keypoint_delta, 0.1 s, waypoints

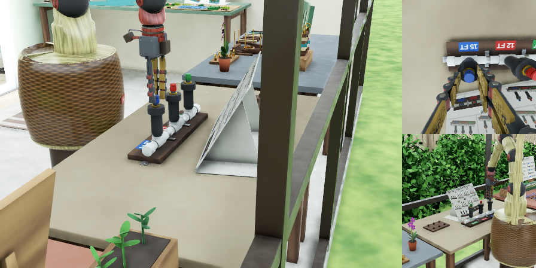R -140 442 1378, 0 100 0, 34 0 94, 34. Base. Camera 633, 0 38 92, 100 1 0

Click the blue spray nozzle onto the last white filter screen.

R499499500502500505500500496 B500500500
